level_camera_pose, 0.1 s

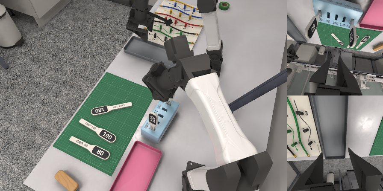R 21 716 811, -6 100 2, -30 0 -95, 75. L 44 612 398, -52 79 33, -52 2 -86, 22. Camera 836, 0 84 55, 100 0 0
R505679453494600502470500405075 L511653350448579533448502414022

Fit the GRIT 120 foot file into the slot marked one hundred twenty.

L508654341449580532448502415022
